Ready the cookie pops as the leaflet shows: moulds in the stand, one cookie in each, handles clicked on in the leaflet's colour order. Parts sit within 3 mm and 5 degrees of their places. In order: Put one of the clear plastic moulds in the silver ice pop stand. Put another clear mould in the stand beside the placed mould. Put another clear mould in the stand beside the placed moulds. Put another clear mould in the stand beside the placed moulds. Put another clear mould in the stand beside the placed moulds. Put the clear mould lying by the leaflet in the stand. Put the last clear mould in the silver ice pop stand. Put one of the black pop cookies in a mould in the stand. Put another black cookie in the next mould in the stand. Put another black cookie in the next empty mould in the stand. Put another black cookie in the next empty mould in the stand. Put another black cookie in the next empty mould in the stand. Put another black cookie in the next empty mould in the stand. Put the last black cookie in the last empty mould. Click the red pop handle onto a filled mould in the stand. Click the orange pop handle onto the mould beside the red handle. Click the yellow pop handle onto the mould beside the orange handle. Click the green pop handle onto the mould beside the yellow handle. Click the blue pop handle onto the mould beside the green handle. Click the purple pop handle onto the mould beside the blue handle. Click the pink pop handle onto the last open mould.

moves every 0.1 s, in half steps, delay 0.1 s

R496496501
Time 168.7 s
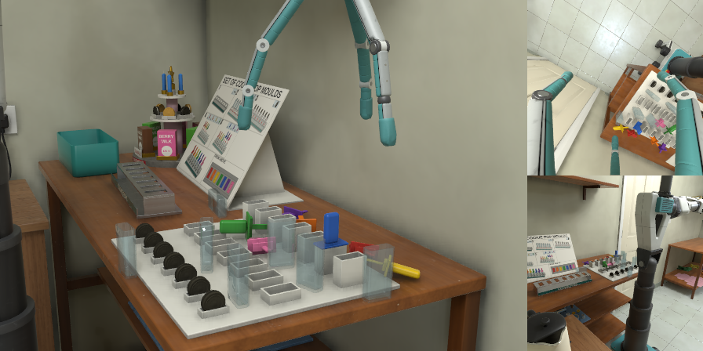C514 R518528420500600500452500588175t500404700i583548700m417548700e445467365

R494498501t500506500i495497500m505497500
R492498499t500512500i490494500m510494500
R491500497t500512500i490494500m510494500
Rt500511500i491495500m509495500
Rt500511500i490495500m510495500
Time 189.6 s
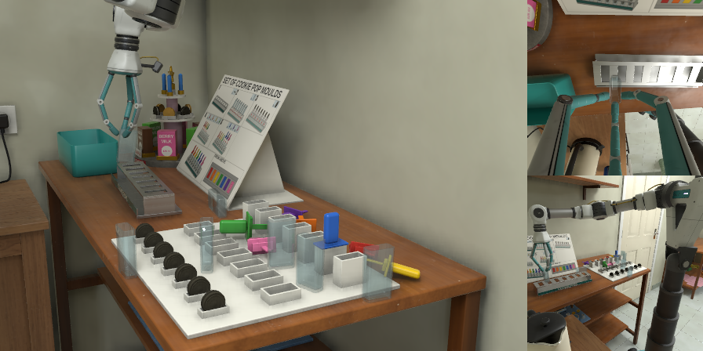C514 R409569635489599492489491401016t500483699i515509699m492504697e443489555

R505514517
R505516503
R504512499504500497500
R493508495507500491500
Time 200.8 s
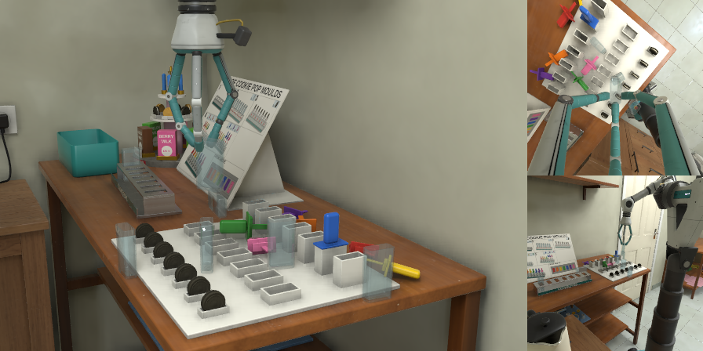C514 R471549500500600500417500444016t500483699i514509700m492505697e471429423

R391496614500468500500t500509498i491489496e584572616
R392500616500468502500e581590634
R390500616500466502500e573608646
R390498616500466502500
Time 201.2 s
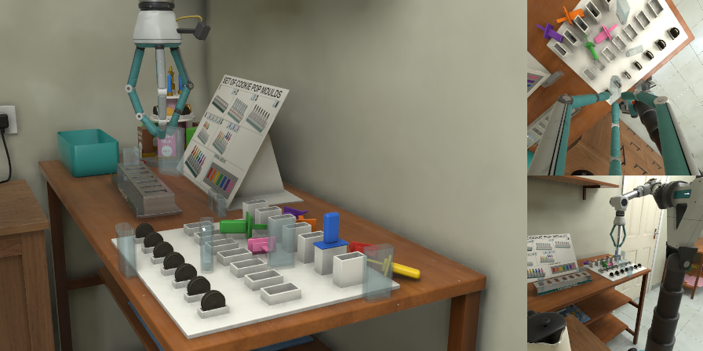C514 R452548520500600499430499429017t500483700i514510700m492505697e486441442

R388498616502466500500
R388498616502468500500
R390500616502468500500
R398510619502468500500t500509497m501498500
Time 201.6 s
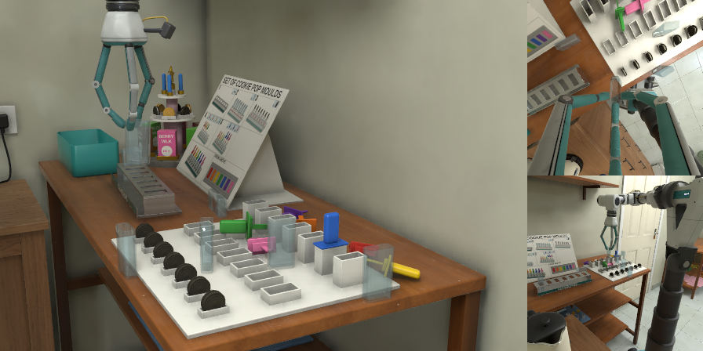C514 R433548540500600500446500416017t500483700i514510700m492505697e494464473

R409520621500468500500
R422536625500468500500e449578640
R434550629502470500500
R445560631504470499500t500510496i490487495m503498498
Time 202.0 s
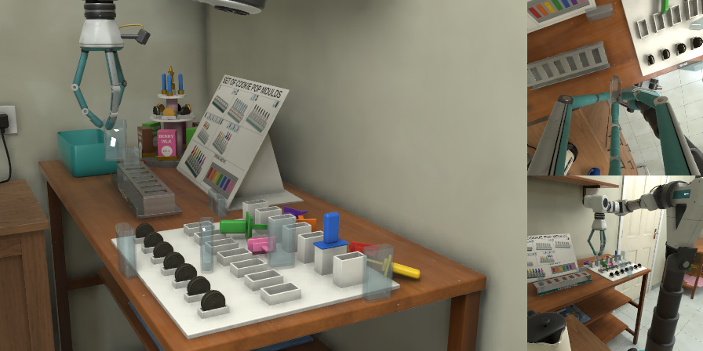C514 R417552562499600499464499407017t500483699i514510700m491505698e487484504

R451562630504470499500t500512496i489486495m505497498
R456562621502472500500i487485494m506496497
R461558606502476500500
R473544578504482499500m505496498
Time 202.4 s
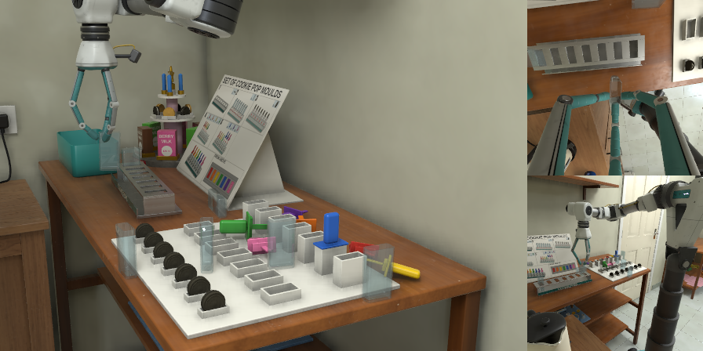C514 R408564585499600499481499402016t500483699i514509700m492505697e475494523

R482530550504488499500
R491514522
Rt500508498i491489496m500499500
hold
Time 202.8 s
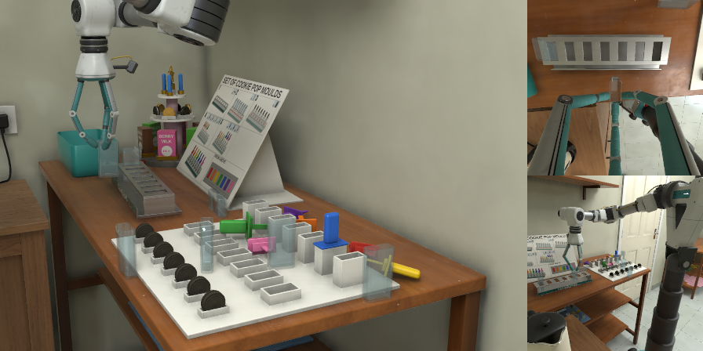C514 R405569594500600499487499401016t500483699i514509700m492505697e468497531

R500498498502500500500
Rt500510497
hold
hold
R497498496
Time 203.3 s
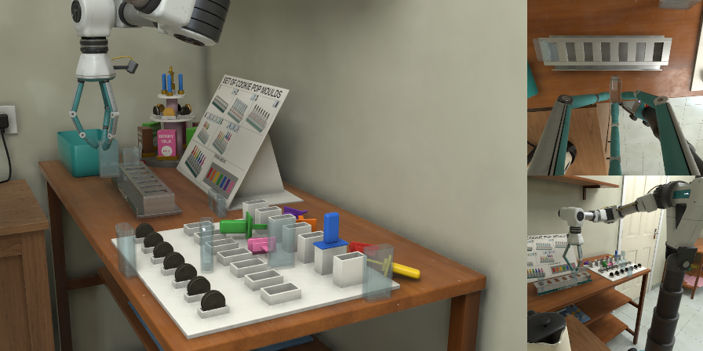C514 R406569594500600500488500401017t500483699i514509700m491505697e468497530

R497498492
hold
hold
hold
R507496531496500503500
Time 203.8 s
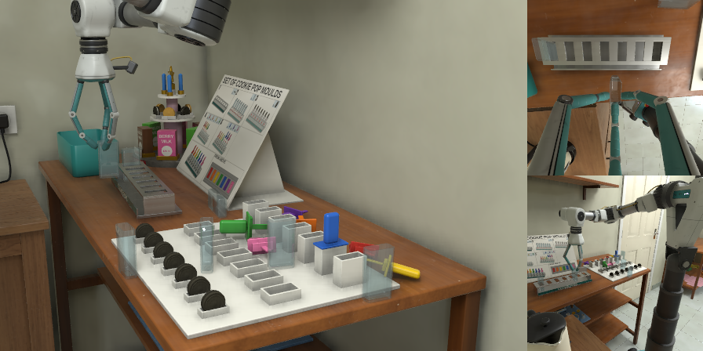C514 R406569593500600500487500401017t500483699i514509700m491505697e468497530

R517496566495498505500
R526496603493498509500
R529498621492496512500
R531496627494496511500
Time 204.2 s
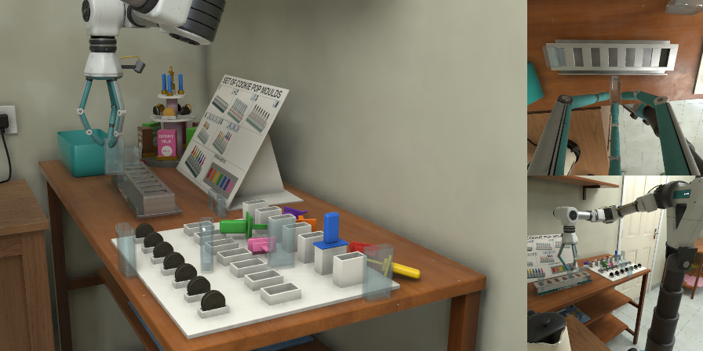C514 R408569603497600497488497401017t500483699i514509700m491505697e465497535

R530496621493498509500t501511497i489487495m502499500
R527498599t501512496i487486494m504498499
R518500572500500502500i486486493m505497498
R509508539i487486494
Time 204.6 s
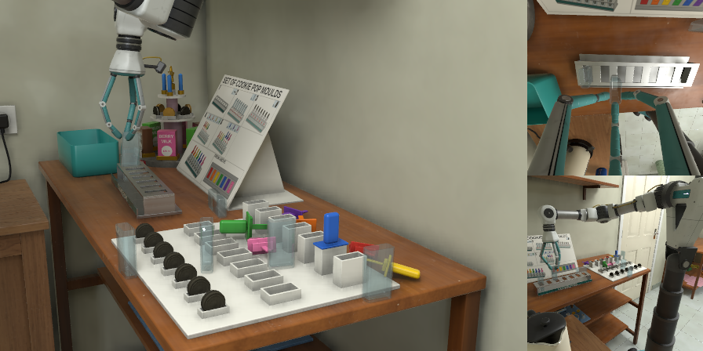C514 R413569624491599492490491401016t500483699i514509700m491505698e453495547

R503514518
R505516503
R504512499503500495500t501508498i491489496m499500500
R495510497506500489500
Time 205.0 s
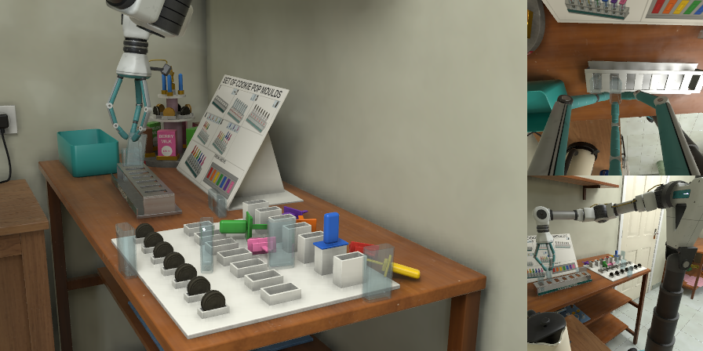C514 R415572630490599492490491401016t500483699i514509700m492505697e449494550

R483508493509500480500
R476508490510500478500t501509498i490488496m501499500
R476506490509500480500t501510497i490488495
R485504492506500487500
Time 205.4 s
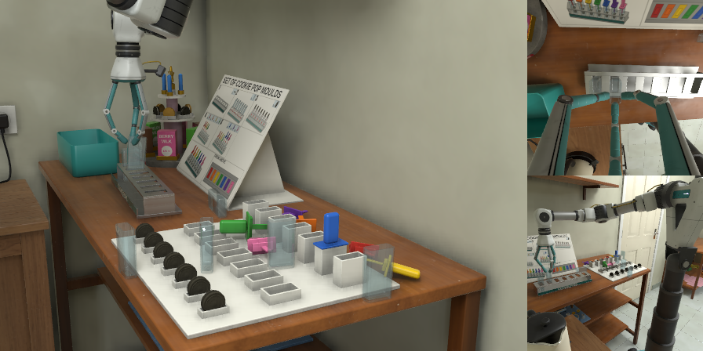C514 R414574630499600497490497401017t500483699i514509700m491505698e449495549

Ri489488495m502499499
R495498497i490488495
Rm503499499
hold
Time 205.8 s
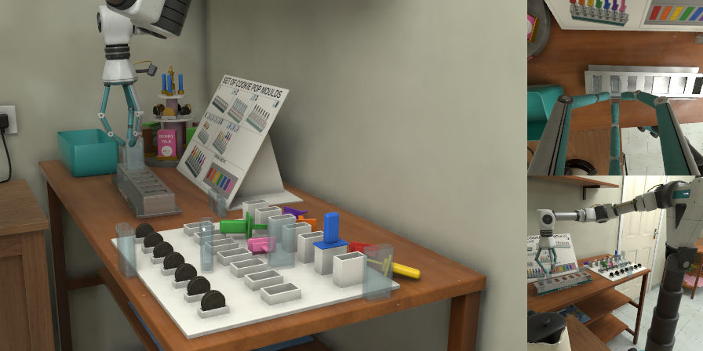C514 R413575629505600499490500401017t500483699i514509700m491505698e449495549

Ri489487495
Rt501511497m503498499
R498502498
R498512498
R497524496
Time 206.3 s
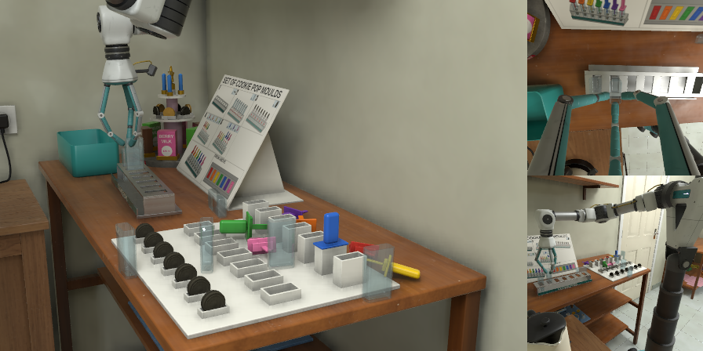C514 R413575629505600499490500401016t500483699i514509700m491505698e449495549

R497532496
R498530498
R500524498
R500514498t500506499i494493498m502499500
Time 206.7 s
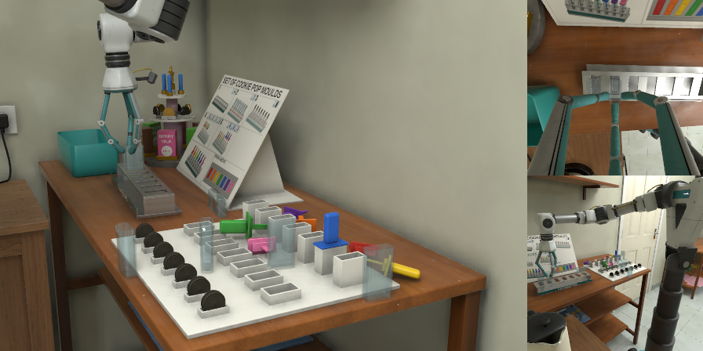C514 R412580629505600499490500401016t500483699i514509700m491505698e448497549

R498506498500500500500t500500499i500500501m501500500
R498500498t500499500i501500500m499500500
Rt500498500i501500500m498501500
Rt500498500i501500499m497501500
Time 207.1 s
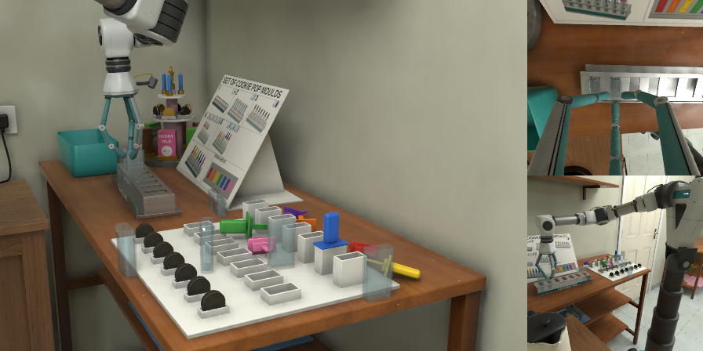C514 R413582629505600499490499401019t500482699i515511701m491505698e447498549

Rt500497500i502501499m497502500
Rt500497500i503502499m497502500
Rt500498500i503501500m495503500
Rm495503501
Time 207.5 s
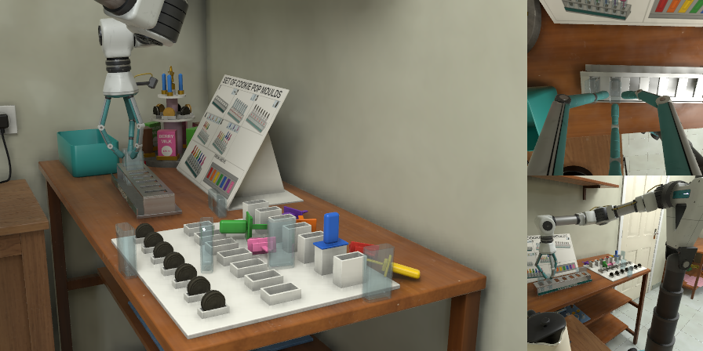C514 R413582629505600499490499401025t500479699i517512700m488507698e447498549

Rm495503501
Ri500499500
Rm498501501
hold
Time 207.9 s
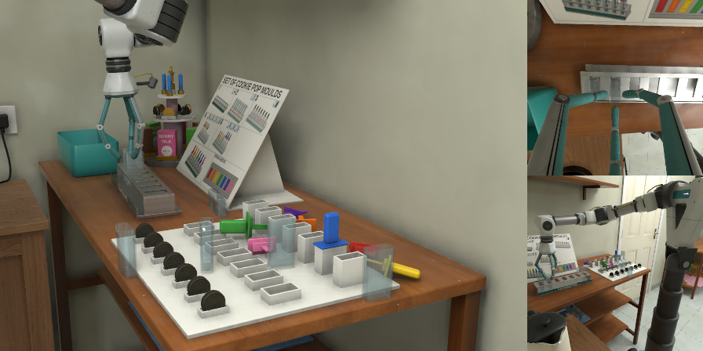C514 R413582629505600499490499401031t500478699i519511700m482511699e447498549

hold
R497488496
R497478496
R500460490500502500500
R507446479500508500500t500497500i502501500m497502500
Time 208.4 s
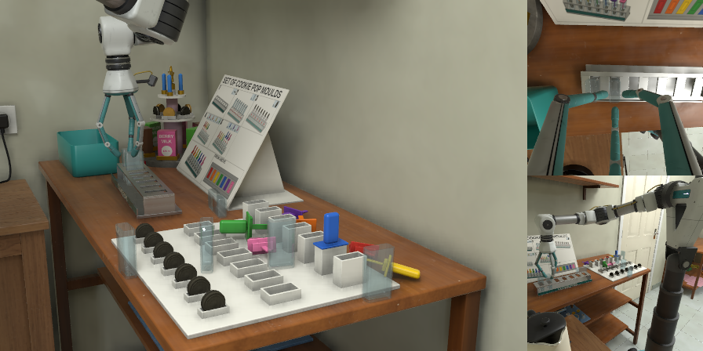C514 R413580629505600499490500401032t500478699i519511700m481511700e447497549

R518442452500520500500t500493500i506504500m493504500
R532446424502532500500
R547460393502544500500
R558472373502552500500
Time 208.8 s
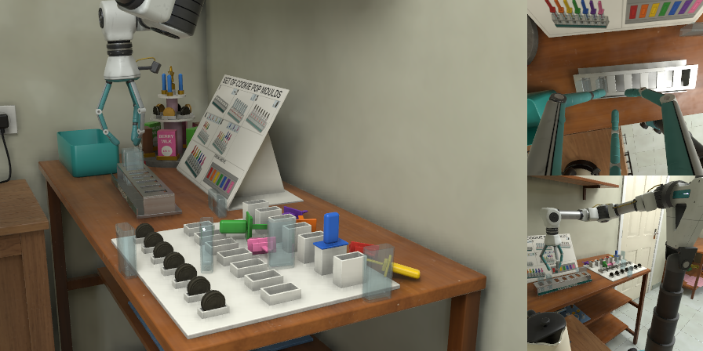C514 R417571620505600500477501403045t500471699i525515700m475515700e456495544

R564486359500558502500
R563492356500560502500
R563496356500560502500
R563498356500560500500
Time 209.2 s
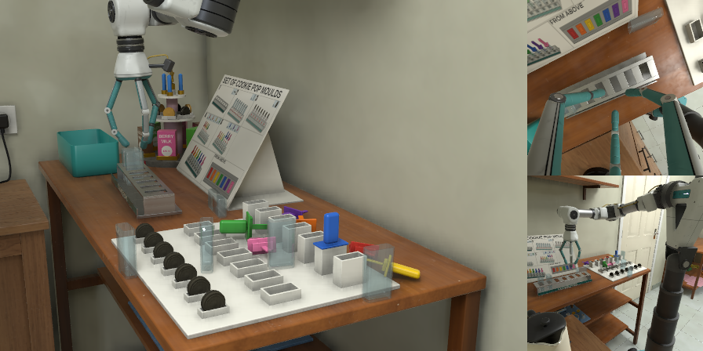C514 R428569596504600500445502417046t500471699i525515700m474515700e474493525

R563498356500560500500
R563498356500560502500
R563496356500560502500
R563496356500560502500
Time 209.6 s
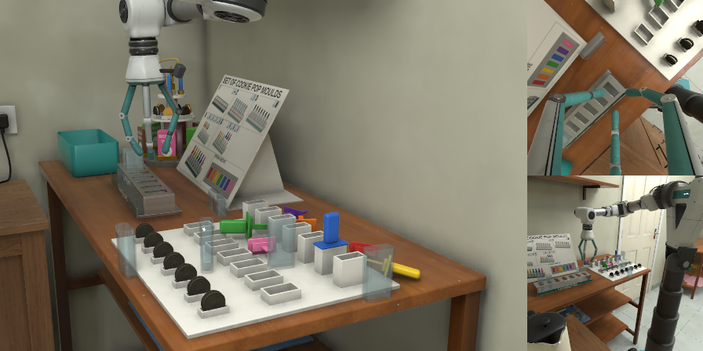C514 R440569571504600500418503442046t500471699i525515700m474515700e487487502

R563496358500560502500
R563496358500560500500
R563496358500560500500
R563496358500560502500
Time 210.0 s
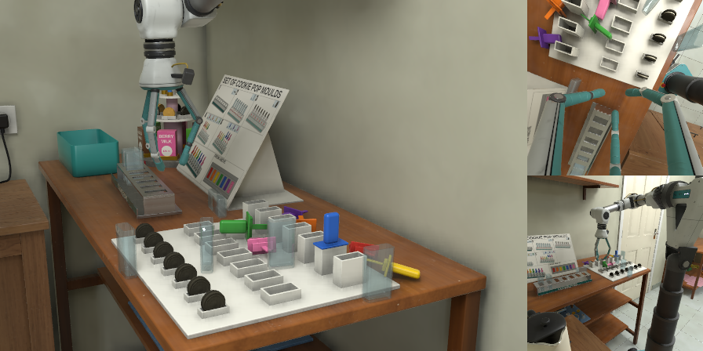C514 R452569546503600500403503476046t500471699i525515700m474515700e494470477

R563496358500560502500e476370382
R563496356500560502500e464374384
R561498358500560502500
R560500362500558502500
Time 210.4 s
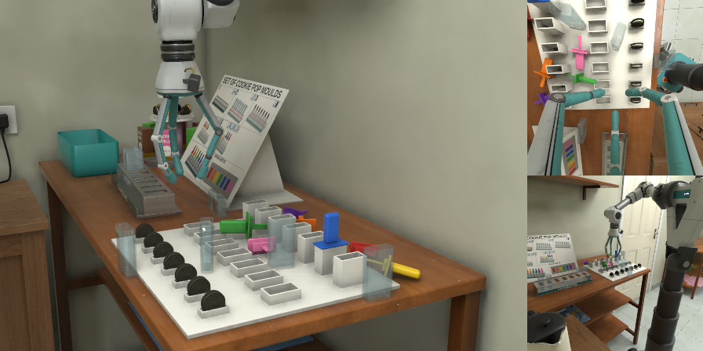C514 R464569521502600500401502513046t500471699i525515700m474515700e491447456

R551506382500548500500
R541512408500538500500
R525516443500524500500
R511516472
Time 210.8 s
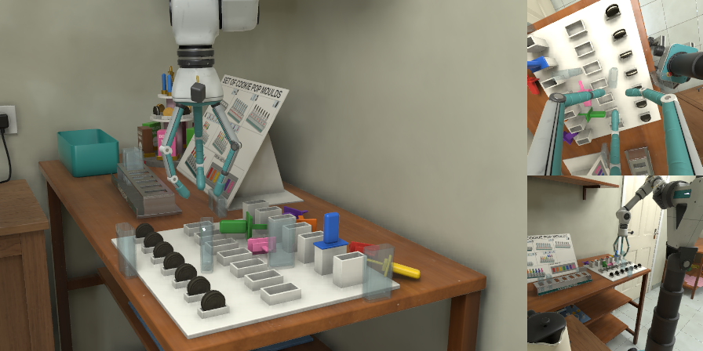C514 R473570501502600500409502540046t500471699i525515700m474515700e483432443

R502510489500504500500
hold
hold
hold
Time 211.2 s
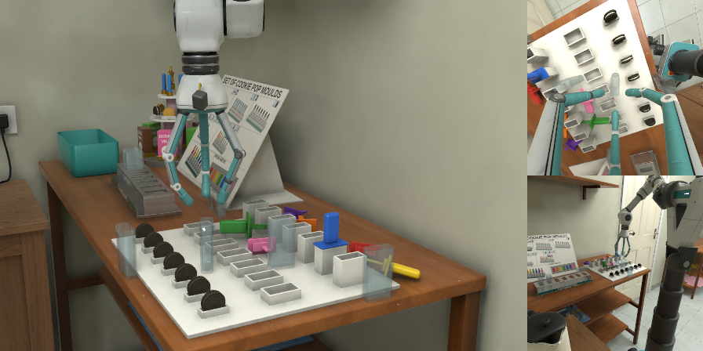C514 R475572499501600500410501544046t500471699i525515700m474515700e482431442

hold
hold
R496500503
R495500505
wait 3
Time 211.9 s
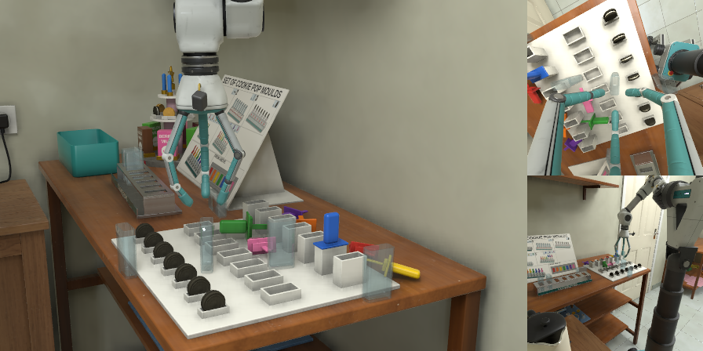C514 R474572499501600500410501543046t500471699i525515700m474515700e483431443

R498500498500502500500
R500506498
R502518498500504502500
R500530500
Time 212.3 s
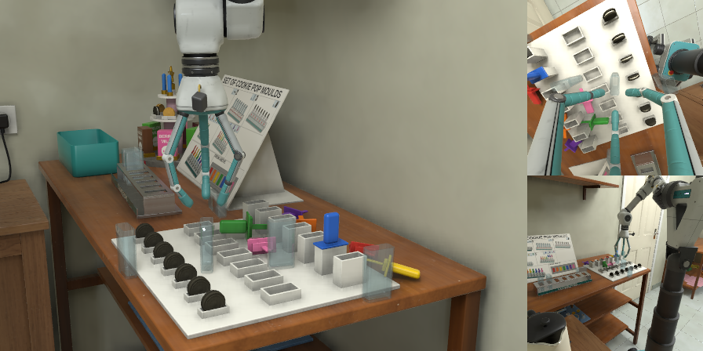C514 R475573499501600500410501544046t500471699i525515700m474515700e483431443

R500540500
R498544502t500502500i497498500m503498500
R498538500t500508500i492495500m507496500
R496528501t500512500i489493500m511494500
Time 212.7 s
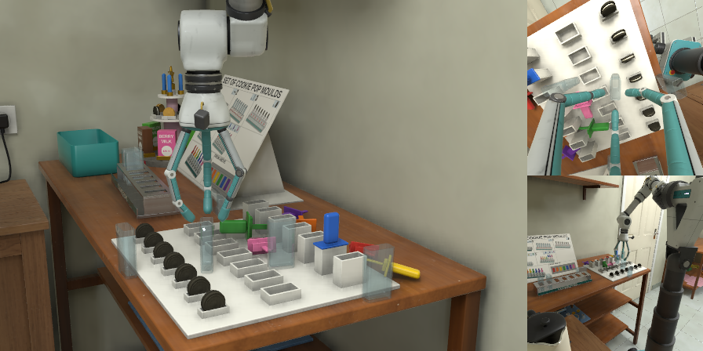C514 R475580499500600500411500545043t500472699i524514700m476514700e485436446

Rt500512500i489493500m511494500
R496504499t500502500i497498499m503498499
Rt500504498i492495496m506496497
Rt500508496i488491494m509494495
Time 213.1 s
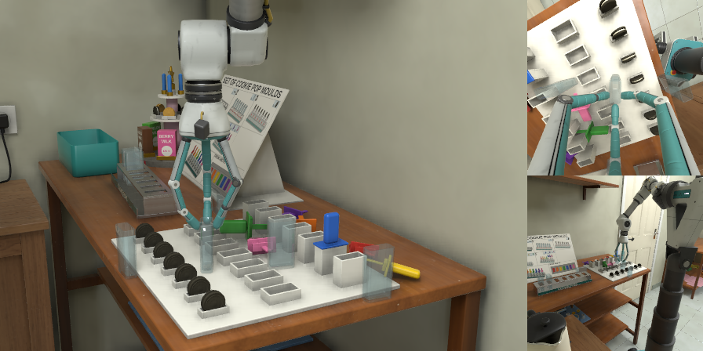C514 R475583499500600500411500545023t500481700i515510700m486508699e487438448

Rt500511496i488491495m511494496
Rt500511497i490489496
Rt500508498i493490497m503498499
Rt500506499i495491498m501499500
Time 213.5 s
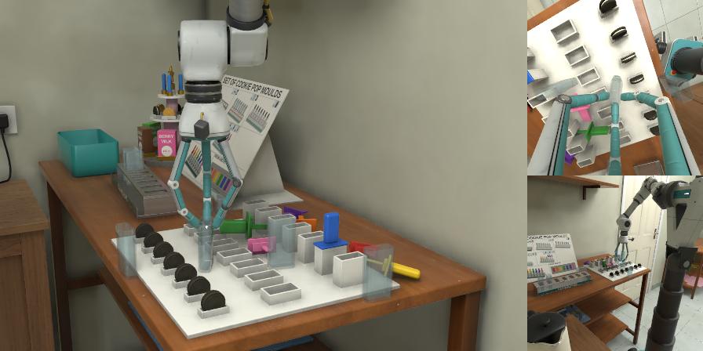C514 R475583499500600500411500545016t500483698i512510698m491505696e487438448

Ri495490498
hold
Rt500507498
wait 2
Ri495490497
R498500498
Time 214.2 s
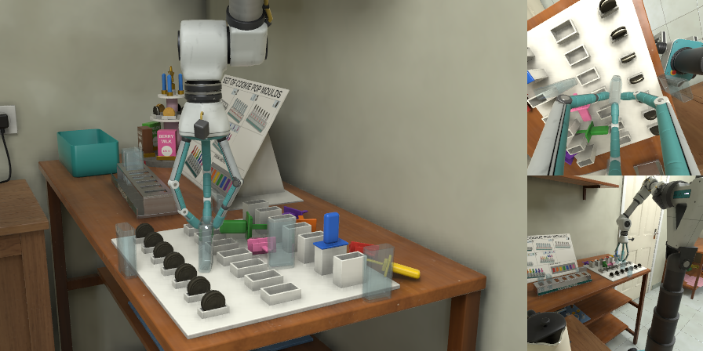C514 R475583499500600500411500545017t500482699i513509699m491505697e487438448

Rt500509497i495489497m502499499
hold
Ri494488497m503498499
Rt500510497i492487496m504497498
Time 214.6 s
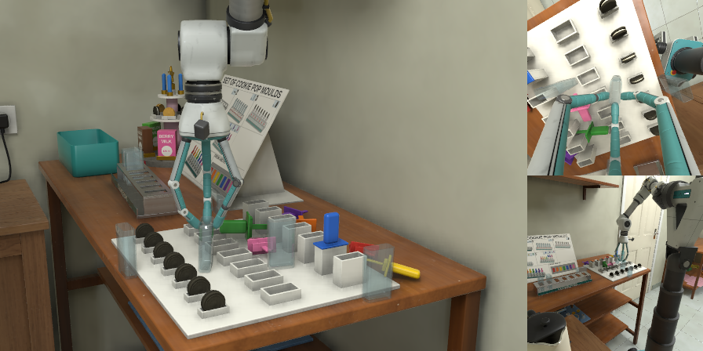C514 R475583499500600500411500545017t500482699i513509699m491505697e487438448

Rt500511497i491486496m505497498
R498494498
R498486498t500510497e496494487
R496470501i492485495
R493452505500496500500
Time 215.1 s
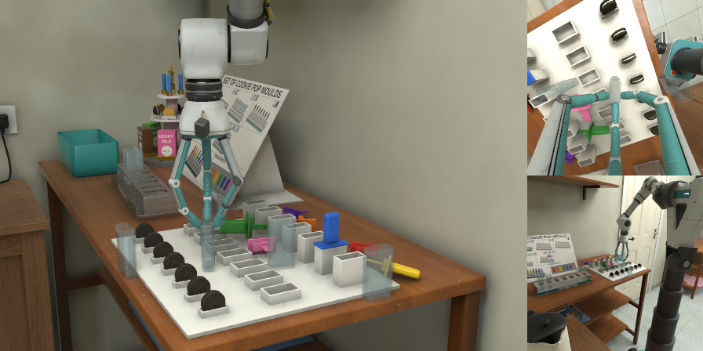C514 R475582499500600500411501545016t500482699i515508699m493505696e486438447

R481444519500486500500i490487495m502497499
R465448542500472500500
R443462570500456500500
R423476598500438500500
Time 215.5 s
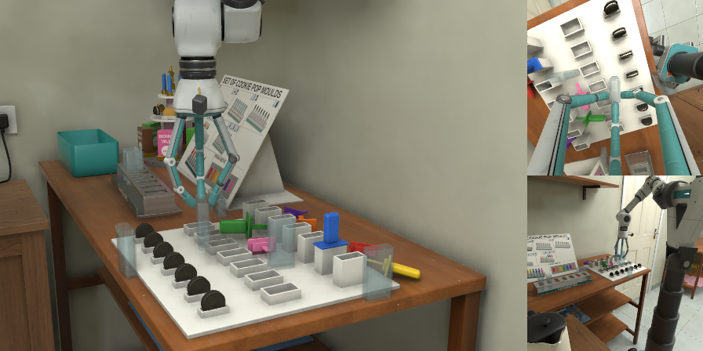C514 R471573503501600500407501535016t500482699i515508699m493505696e484434444

R410486617500426500500
R403490624500420500500
R402492626500418500500
R402492626500418500500m501497499
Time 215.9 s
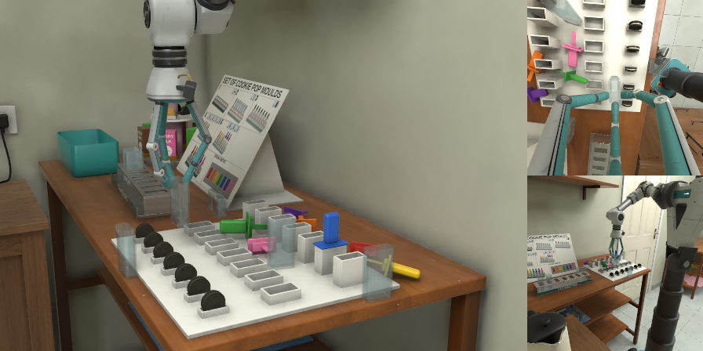C514 R456571523500600500400500492016t500482699i515508699m493505696e491446456

R402492626500420500500
R401492624500420500500
R401492624502420500500
R401492624502418500500e470606635
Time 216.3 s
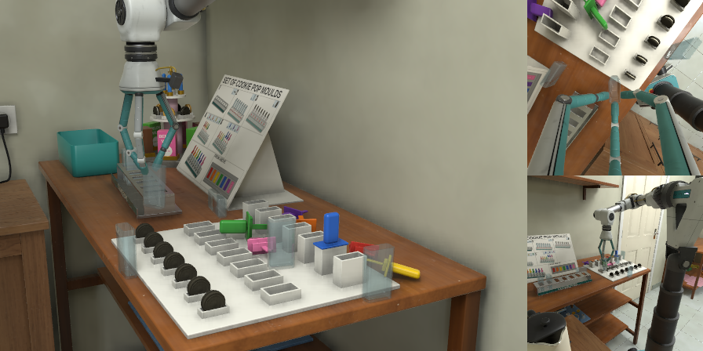C514 R439570545500600500417500445016t500482699i515508699m492504696e494470477

R401490624502418500500e459586639
R403490624502418500500e446572639
R406492617502422500500i489488495m501498500
R414496606502428500500
